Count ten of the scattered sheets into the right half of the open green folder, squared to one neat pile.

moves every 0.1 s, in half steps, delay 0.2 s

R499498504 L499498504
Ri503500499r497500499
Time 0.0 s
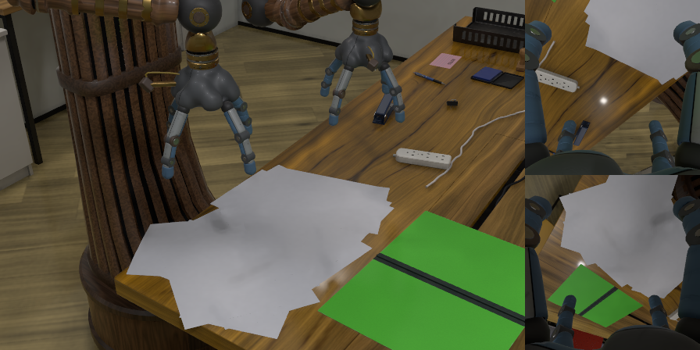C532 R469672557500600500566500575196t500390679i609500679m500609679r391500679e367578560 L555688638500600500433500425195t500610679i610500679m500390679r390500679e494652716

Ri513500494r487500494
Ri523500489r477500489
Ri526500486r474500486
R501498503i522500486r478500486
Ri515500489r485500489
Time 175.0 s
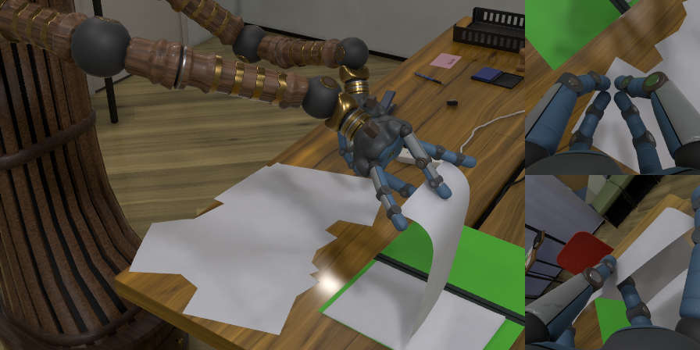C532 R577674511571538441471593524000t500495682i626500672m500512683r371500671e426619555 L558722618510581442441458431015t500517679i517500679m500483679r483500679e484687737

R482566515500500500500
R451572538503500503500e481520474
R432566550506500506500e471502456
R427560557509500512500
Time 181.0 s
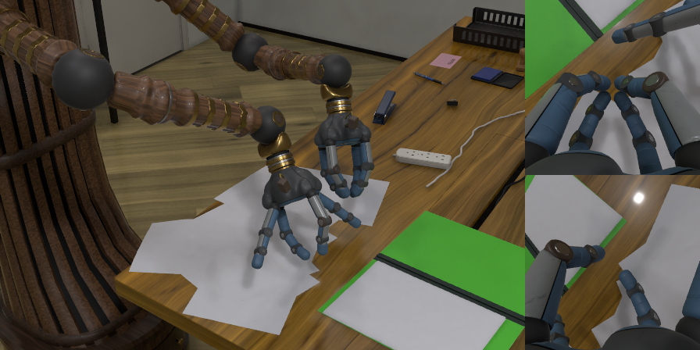C532 R515729548530578445441561554037t500472679i646500657m500528679r354500658e412624539 L542725593510581443441459431015t500517679i517500679m500483679r483500679e485688722

R392496507499508515500e468488470 L451508423
R392498507499508515500e469490472 L451506423
R394500507499506515500e471494475 L451508423
R396504508499506515500e472498477 L451508423
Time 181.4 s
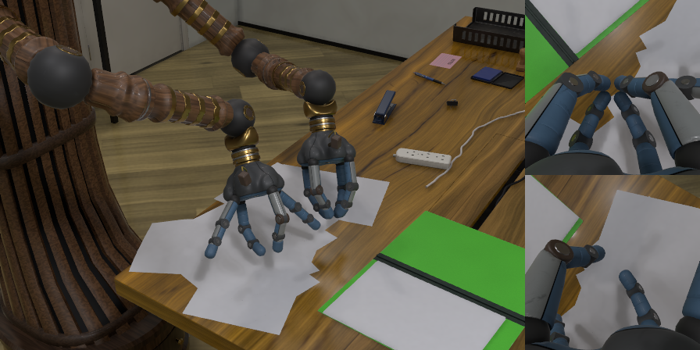C532 R491728550520580443438555556037t500472679i646500657m500528679r354500658e405621532 L531727576510581443441459431015t500517679i517500679m500483679r483500679e485688710

R402512506499506515500e478504484 L449510423
R415520506500506513500e481510487 L450512425
R443532505499504510500 L452512426
R470542502 L454518427e491488435
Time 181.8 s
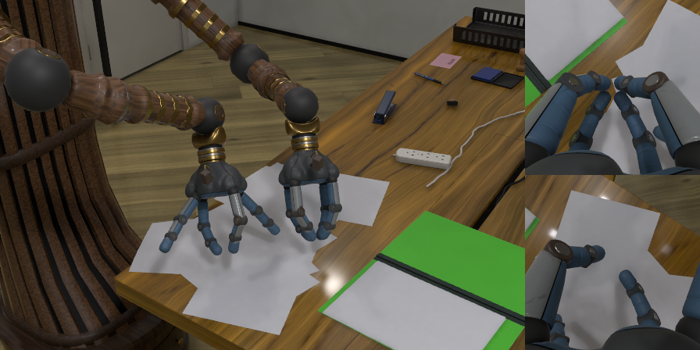C532 R472729551512581442435550557037t500472679i646500657m500528679r354500658e399620528 L522729560510581443441459431015t500517679i517500679m500483679r483500679e485687700

R489534502501502503500 L456528432e490488439
R497520501 L463536443e485494446
R499508502 L474544465
L489544488
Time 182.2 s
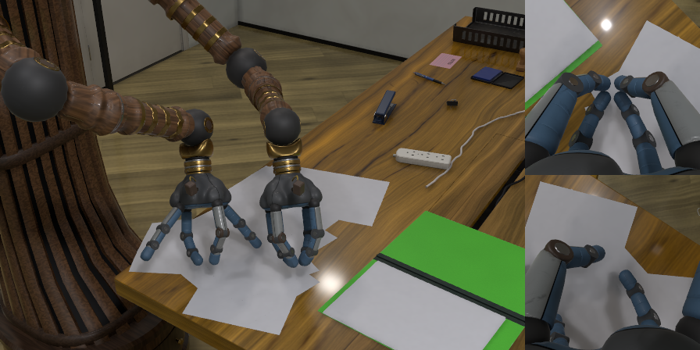C532 R463737552507581442434547559037t500472679i646500657m500528679r354500658e398625528 L511735542510581443441459431015t500517679i517500679m500483679r483500679e482684684

L498534499
L499522502
R499500502
hold
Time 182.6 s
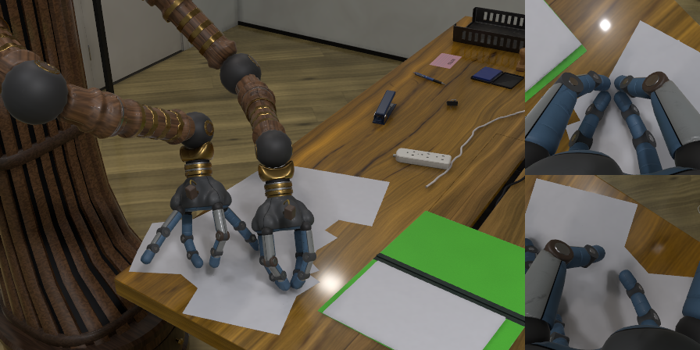C532 R463738552507581442434547559037t500472679i646500657m500528679r354500657e398625528 L508744538510581443441459431015t500517679i517500679m500483679r483500679e479686681

Lm498498500
Lm498497501r498498501
hold
Lm497497501r497498502
R499498502
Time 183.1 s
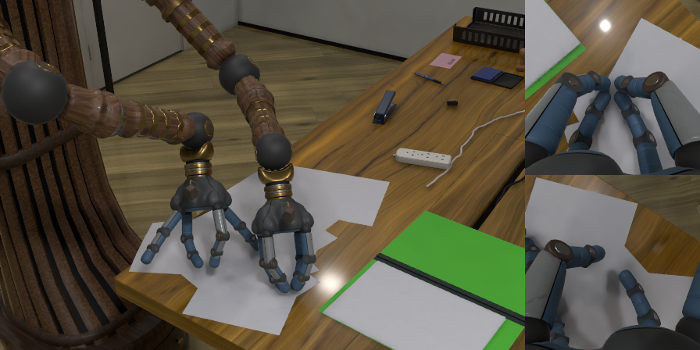C532 R463738552507582443434547559037t500472679i646500657m500528679r354500657e398626528 L508744538510581442441458431013t500517679i517500679m501484678r484501678e479686681

R501498503 Lm497496501r497498502
Lm497496502r496497502
hold
R499500502 Lm497496502
L501504504r496497502
R498500506497498501500t500495500m500505500 Lm497496502r495497502
R493500513497494501500t500493500m500507500
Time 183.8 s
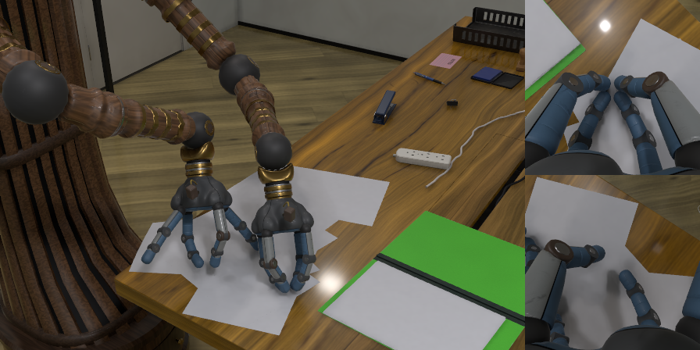C532 R464738552507582443434547559037t500472679i646500657m500528679r354500658e398626528 L508744538510581442441458431014t500517679i517500679m501483678r484500678e479686681

R488500521500488500500 Lm496496503
R483500530500482500500 Lr495497503
R481500536499480502500r500502500
R480500538499480502500 Lr495496503
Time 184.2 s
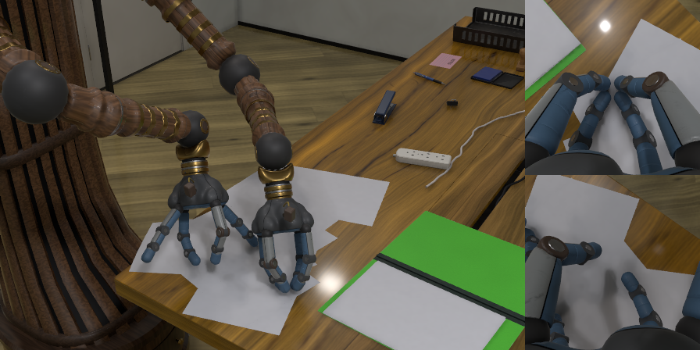C532 R462738556512581443430548553050t500465679i646500657m500534679r354499658e398625528 L508744538510581442441458431013t500517679i517500679m500484678r483501678e479686682

R482500538499480502500r500502499 Lm497494502
R484500539499478502500
R486500533499480502500
R489500526499486502500 Lr494496503
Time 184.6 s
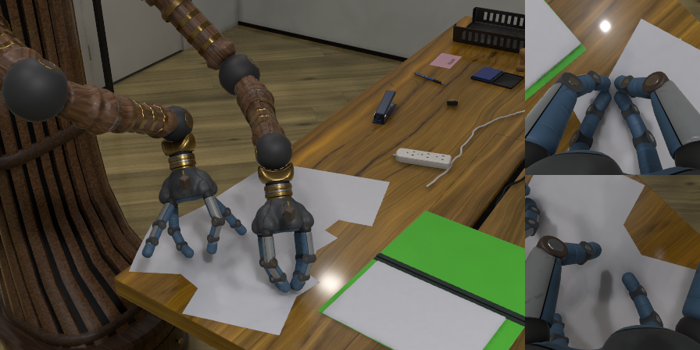C532 R459738563520581445423547543050t500465679i646500657m500535679r355500658e399624528 L508744539510581442441458431014t500517679i517500679m500484679r484501679e479686682

R491494525499492497500r500501500 L504494508m496494503
R491482526499498496500r501501501 L510476519
R489474538503502492500r501500501 L523458538e520492528
R481470559506504489500r500499501e510502508 L536446559m502501499r501501499e526492547
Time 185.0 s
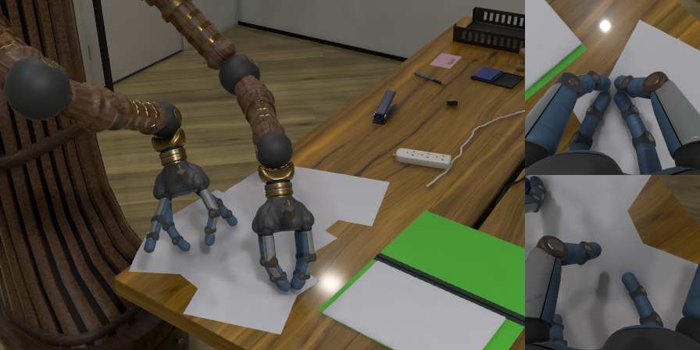C532 R457738569525581447420548536050t500465679i646500657m500535679r354501657e400624528 L509743539510581442441458431017t500517679i517500679m498481680r481498680e479686682

R477474572507504487500 L545448577m503504498r504503498e524496559
R477484579507504487500r499499500 L551462586m503504498r504503498e518500564
R477496579508504490500 L554474589e511504565
R475500578508504490500 L553480591e509504565
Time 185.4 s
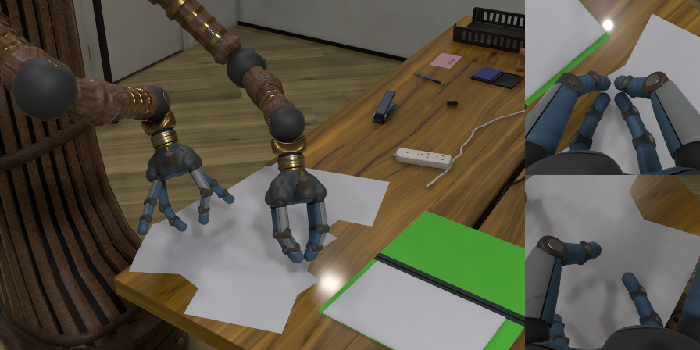C532 R452732585532581451426554541050t500465679i646500657m500535679r354500657e403627531 L519732555511581442441458431016t500517679i517500679m499481679r481499680e484687696

R475502578510504491500 L553482591e507504564
R475502578510504491500 L553484591e506502561
R473504577507504492500 L554484593e505500559
R473508577507504492500 L552484593e504498556
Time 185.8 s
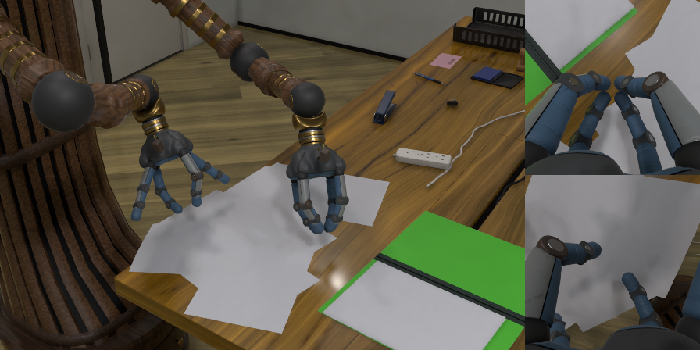C532 R447732602536582455432556547050t500465679i646500657m500535679r354500658e408637538 L531728574511581442441458431016t500517679i517500679m500482679r482500679e485688711

R471512577508504490500 L553484591e502496554
R466518573506504489500 L554486589e502494549
R464530561504502489500 L554486589e502492547
R465548547500502487500 L552486588e502490547
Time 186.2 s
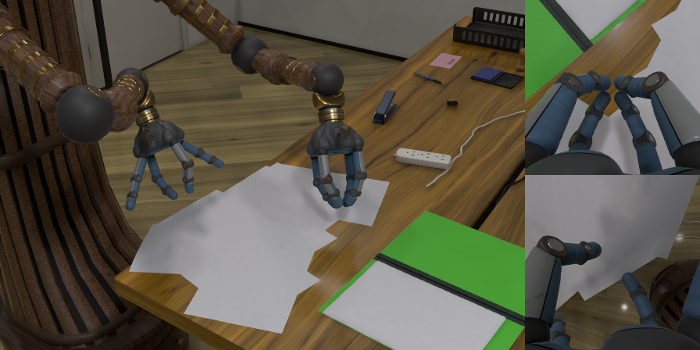C532 R441735619541581458438558553050t500465679i646500657m500535679r354500658e414649549 L543725595511581442441458431016t500517679i517500679m500482679r482500679e484689725

R476556526495502485500 L547486582e504488542
R497556501492500487500 L542488574e503488535
R511546487493500491500 L533490558e504490525
R511530487496500494500 L521494537e504492514
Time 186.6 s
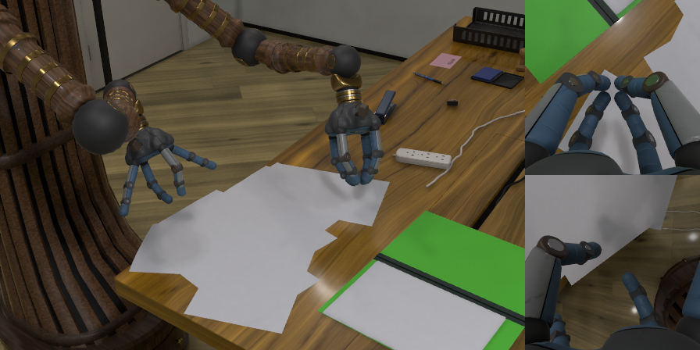C532 R438746625548575455445566551050t500465679i646500657m500535679r354500658e416660559 L554723613510581442441458431016t500517679i517500679m500482679r482500679e484687735

R505514491 L510496519e504494506
hold
hold
R498498499
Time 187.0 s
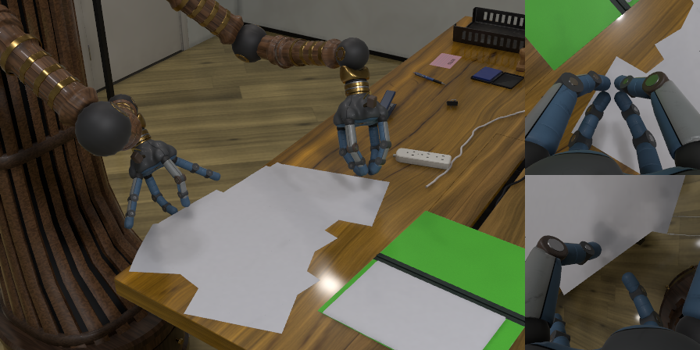C532 R440750623550573454446568550050t500465679i646500657m500535679r354500658e416661560 L558722618510581442441458431016t500517679i517500679m500482679r482500679e485686737

hold
R510498491t500506500m500495500
R530496475499504497500
R541492468499506497500t500506500m500495500
R537488473500506500500t500506500m500494500
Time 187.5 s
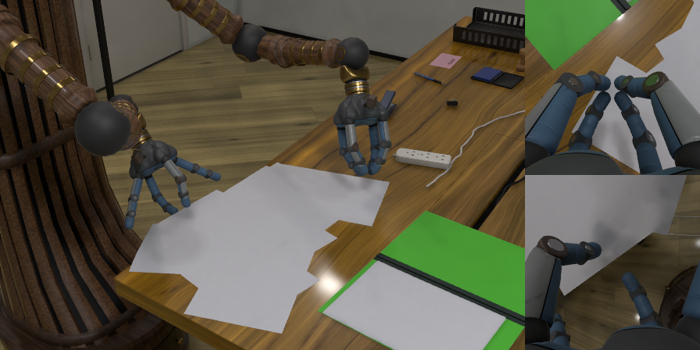C532 R442750622550573453447568550046t500468679i646500657m500533679r354500658e416659558 L558722618510581442441458431016t500517679i517500679m500482679r482500679e485686737

R528486480500506500500t500506500m500495500
R519484488500504500500t500506500m500494500
R510480495499502497500t500506500m500494500
R503480499498502495500t500506500m500494500
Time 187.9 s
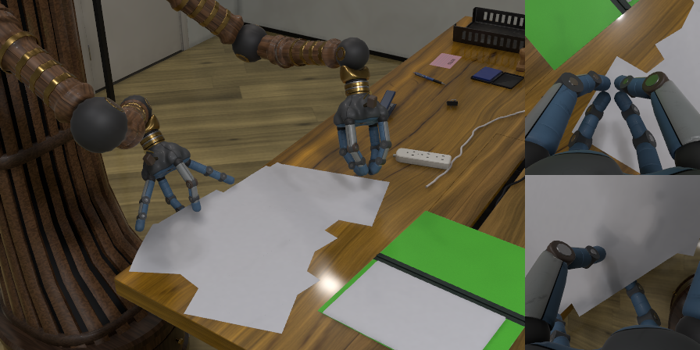C532 R449748616548573451449569552032t500475679i646500657m500527679r354500658e415656555 L558722618510581442441458431016t500517679i517500679m500482679r482500679e485686737

R498484499496500494500t500506499m500494499
R498486499t500506499m500494499
R501486498500500500500t500506500m500494500
R502486494501500503500m500495500
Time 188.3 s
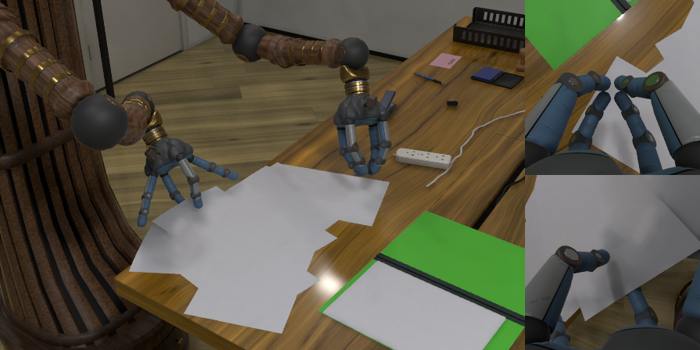C532 R451744616549571449451571551019t500482679i646500657m500521679r354500658e416655556 L558722618510581442441458431016t500517679i517500679m500482679r482500679e485686737

R503488492503500503500t500505500m500495500
R505488493503500503500t500506500m500494500
R501492496t500506500m500495500
R498496499502500501500t500506500m500494500
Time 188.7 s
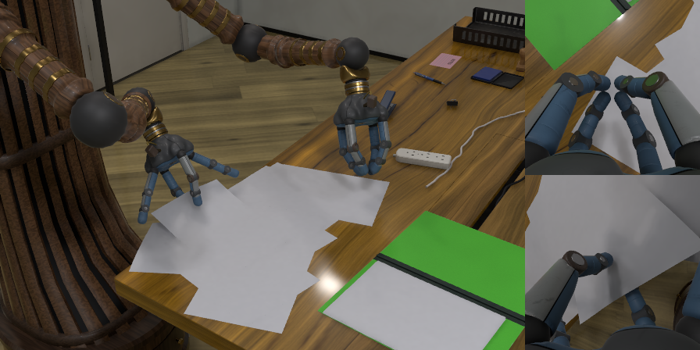C532 R452741614548572450450569552005t500489679i646500657m500514679r354500658e416652553 L558722618510581442441458431016t500517679i517500679m500482679r482500679e485686737

R498498499t500506500m500493500
Rt500506500m500492501
Rm500491499
Rt500509496i498500502m500490494r501500500
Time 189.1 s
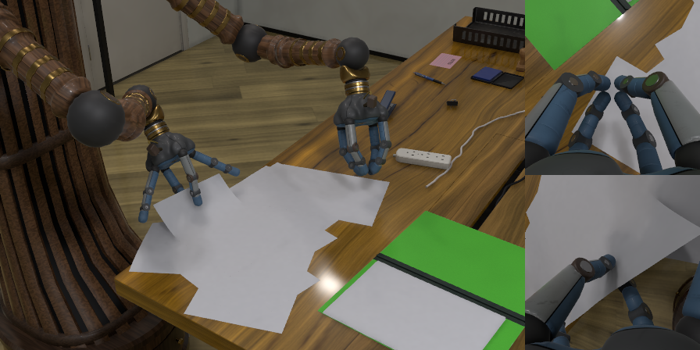C532 R452741614547573451450568553000t500493681i646500657m500511681r354500658e415652552 L558722618510581442441458431016t500517679i517500679m500482679r482500679e485686737

Rt500511495i493500506m500486493r504500504
R496500499i493500506r506500505
Ri492500506r505500504
Ri492500506r505500504
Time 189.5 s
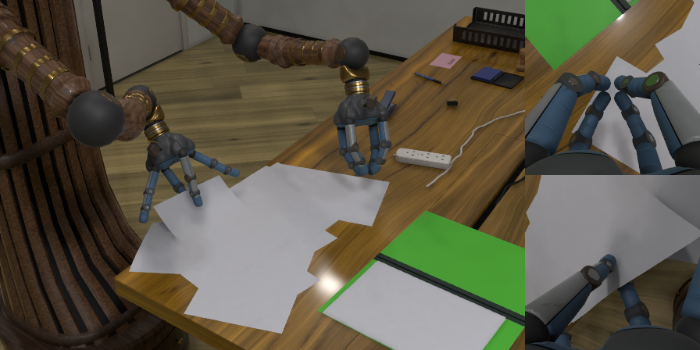C532 R452741614547573451450568553000t500494682i643500661m500511684r358500662e415652552 L558722618510581442441458431016t500517679i517500679m500482679r482500679e485686737

Ri492500506r505500504
Ri492500505
Ri494500504r502500501
R498496499i495500503
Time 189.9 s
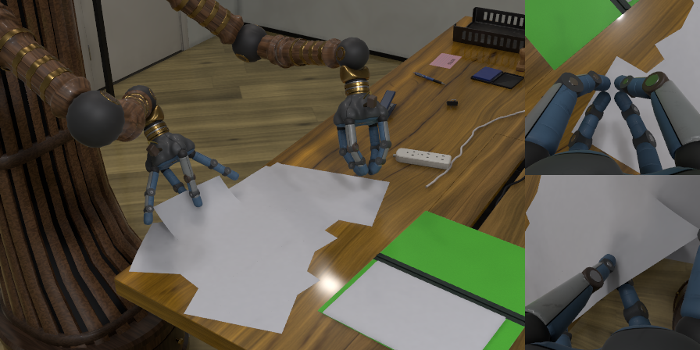C532 R452741614548573451450568553000t500493682i634500667m500511684r363500666e415652552 L558722618510581442441458431016t500517679i517500679m500482679r482500679e485686737

R498482499503500503500i497500502
R500462500506502506500r504500502
R503432497511502512500r506500503
R505408491516500516500r506500504
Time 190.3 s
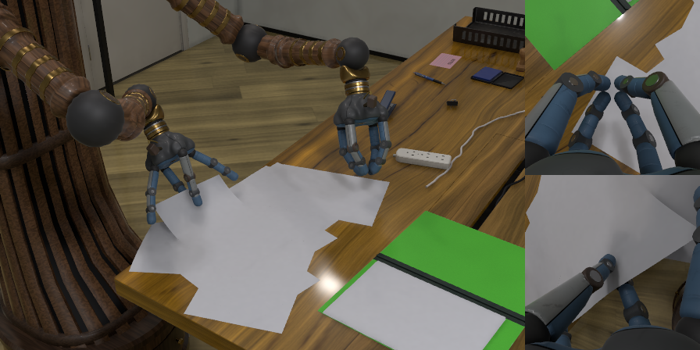C532 R452738614546575452448567554000t500493682i627500671m500510684r366500667e415649550 L558722618510581442441458431016t500517679i517500679m500482679r482500679e485686737

R512398483518500515500r504500503
R518398479516500514500
R524398473512500513500r502500501
R528402468509500510500e472432458
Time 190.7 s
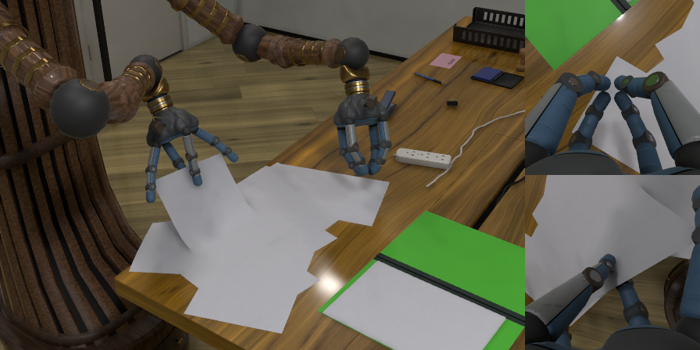C532 R453722613539583460443556560000t500493682i627500671m500510684r372500671e410640541 L558722618510581442441458431016t500517679i517500679m500482679r482500679e485686737

R535408461e475434464
R540412457502500501500e476438471
R545418450
R550424448497500497500
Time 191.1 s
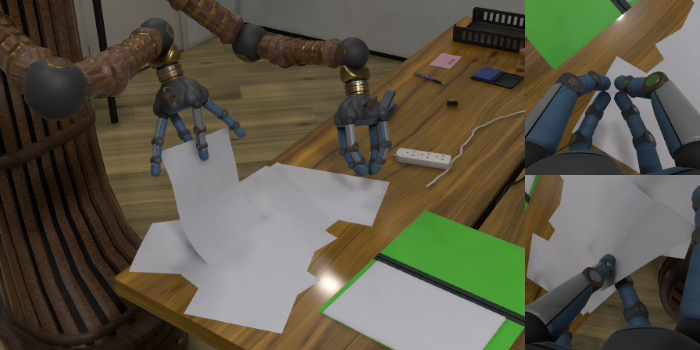C532 R461698605532588466439547564000t500493682i627500672m500510684r374500672e403622531 L558722618510581442441458431016t500517679i517500679m500482679r482500679e485686738

R554434443492498493500
R557442440491498490500
R561450434489498488500
R566460434488496485500
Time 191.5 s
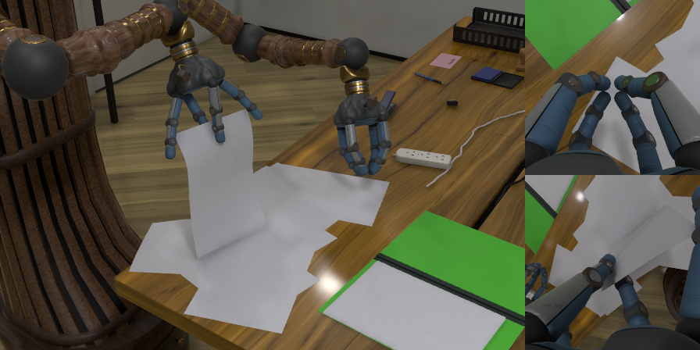C532 R471684594534587464439549562000t500493682i627500672m500510684r374500672e400613528 L558722618510581442441458431016t500517679i517500679m500482679r482500679e485686738

R568470433486496485500e486474491
R571480430486496485500e489478494
R573486430486496485500
R574492433488496485500
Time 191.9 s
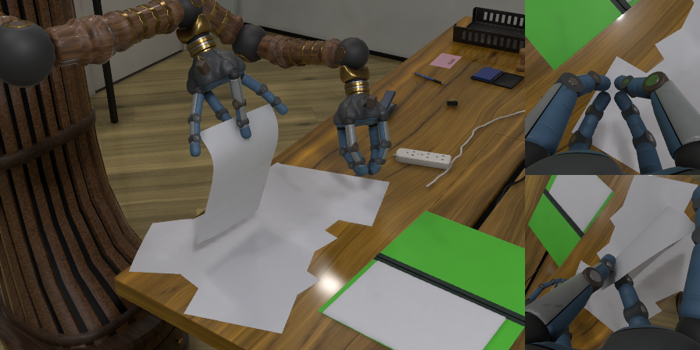C532 R489674577544579457443561555000t500493682i627500672m500510684r374500672e395605525 L558722618510581442441458431016t500517679i517500679m500482679r482500679e485686738

R577492436488494485500
R577494436488494485500
R579496439488496485500
R582498442488496485500e521510514
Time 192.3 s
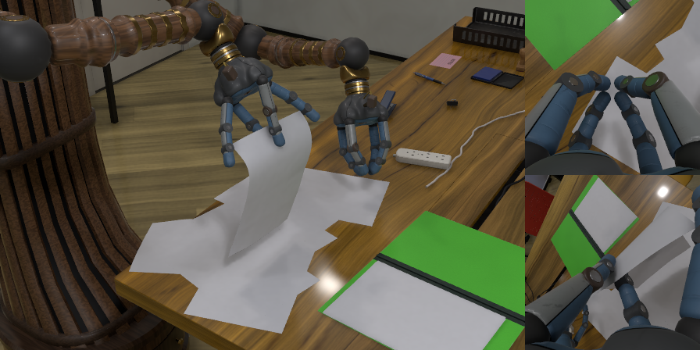C532 R507672562552571452448571547000t500493682i627500672m500511684r374500672e395605525 L558722618510581442441458431016t500517679i517500679m500482679r482500679e485686738

R584500442490496486500e521510514
R584498442490496486500
R583498444490498486500
R581502444490498486500
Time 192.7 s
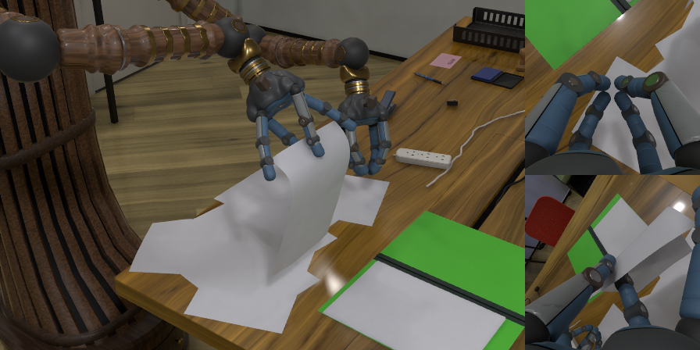C532 R526671548559562448453579540000t500494682i627500672m500511684r374500672e400607528 L558722618510581442441458431016t500517679i517500679m500482679r482500679e485686738

R583502444490496486500
R584500442489496488500e538524530
R581502444489498488500e541524535 Le504500495
R582502442492498487500e543530540
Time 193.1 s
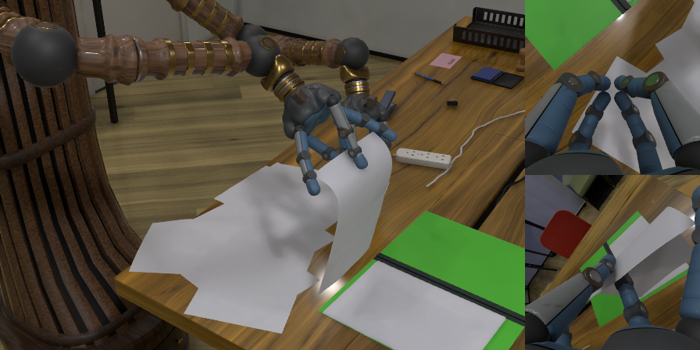C532 R545671535565552445460585534000t500494682i627500672m500511684r374500672e407611533 L558722618510581442441458431016t500517679i517500679m500482679r482500679e485686738

R581506439491498488500
R578506440491498488500
R572512447493498489500
R565512448493498491500
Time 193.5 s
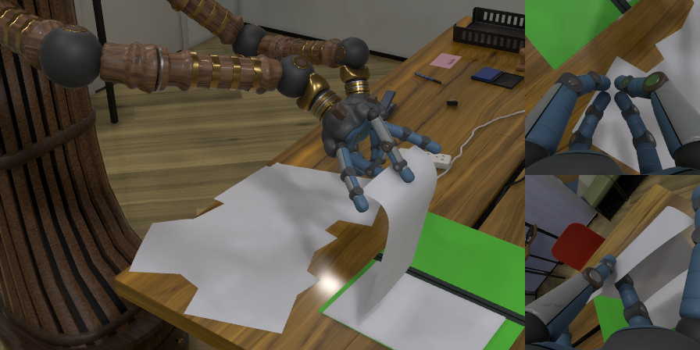C532 R564671521569544442466590528000t500494682i627500672m500511684r374500672e417617543 L558722618510581442441458431016t500517679i517500679m500482679r482500679e484686738

R552524459494500492500
R538540471494500492500
R526554480494500492500
R498566499497500497500
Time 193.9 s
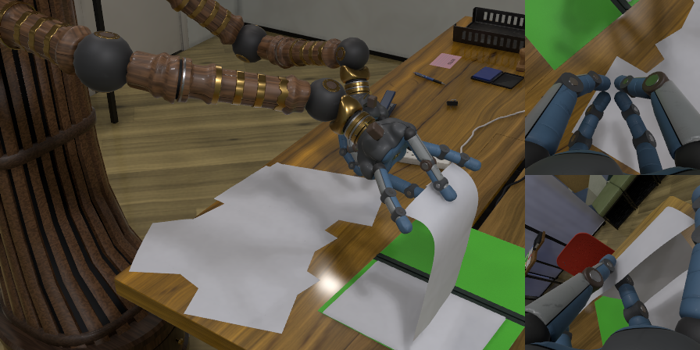C532 R578675510571538441471593524000t500494682i627500672m500511684r374500672e426626557 L558722618510581442441458431016t500517679i517500679m500482679r482500679e484686738

R462572529501498503500
R437568548506500506500e463516453
R428560555509500510500e466506452
R430558560511500512500e468508463
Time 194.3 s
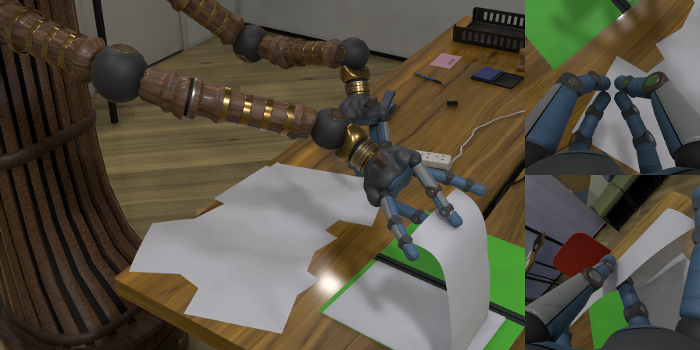C532 R576689512571537440471593523000t500494682i627500672m500511684r374500672e423632554 L558722618510581442441458431016t500517679i517500679m500482679r482500679e484686738

R431562558512500515500e472514471
R434566555512500515500e478520479
R437572552512500515500e482520485
R447580543514500515500
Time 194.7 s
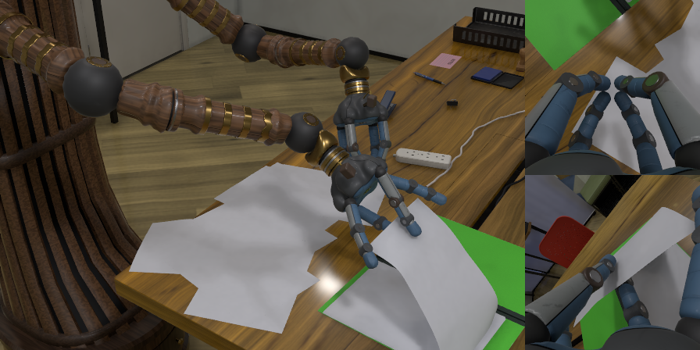C532 R561702524568547444464588530000t500494682i627500672m500511684r374500672e415634545 L558722619510581442441458431016t500517679i517500679m500482679r482500679e484686738

R458588534515500518500
R471592522515500518500
R485590514513500517500
R492576506512500515500
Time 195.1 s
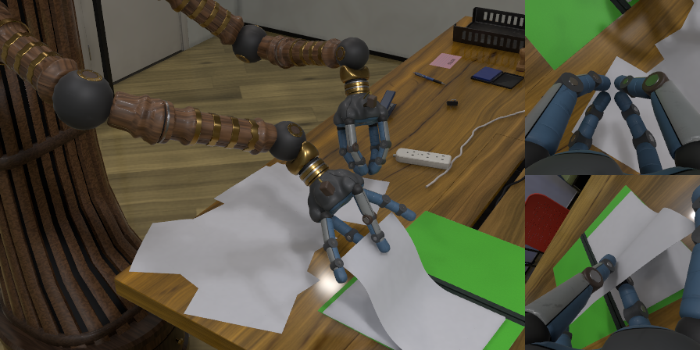C532 R551721533561560449454580538000t500494682i627500672m500511684r374500672e414640545 L558722618510581442441458431016t500517679i517500679m500482679r482500679e485686738

R495558502509500510500
R496540501506500506500
R497524503
R496510501501500503500
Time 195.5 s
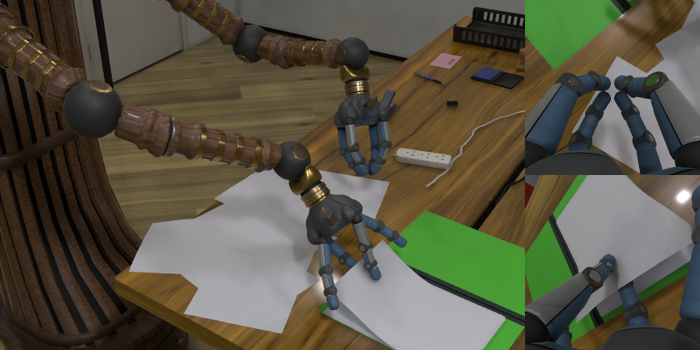C532 R550737534555569454447572544000t500493682i627500672m500510684r374500672e416646550 L558722618510581442441458431016t500517679i517500679m500482679r482500679e485686738

hold
hold
hold
hold
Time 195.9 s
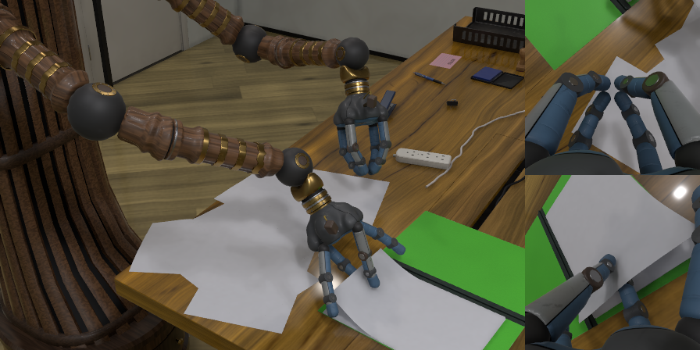C532 R550739534554571454445571545000t500493682i627500672m500510684r374500672e416647551 L558722618510581442441458431016t500517679i517500679m500482679r482500679e485686738

hold
R496496499
hold
hold
hold
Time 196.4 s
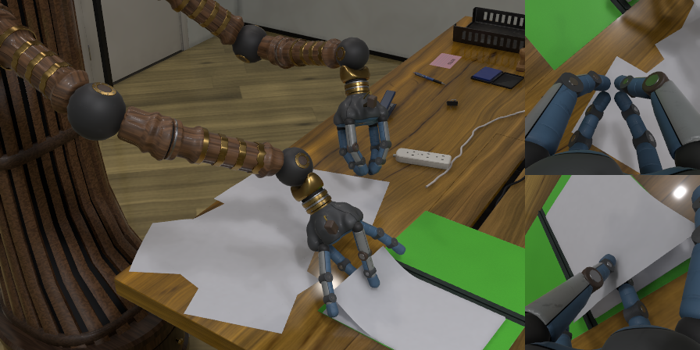C532 R549739534554571454445571545000t500493682i627500672m500510684r374500672e416647551 L558722618510581442441458431016t500517679i517500679m500482679r482500679e485686738

Rt500506497i502500498m500491495r497500498
Rt500494499i511500493m500504497r489500493
Rt500483499i516500489m500514496r484500489
Rt500479497i516500488m500521499r485500489
Rt500483498m500516498r489500491
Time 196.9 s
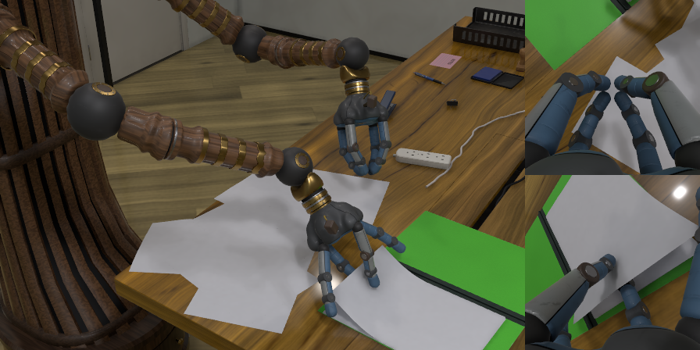C532 R549739534554571454445571545000t500492682i633500668m500511682r368500668e416647551 L558722618510581442441458431016t500517679i517500679m500482679r482500679e485686738

Rt500492498m500508499
Rt500498499
Rr499500499
R497496501
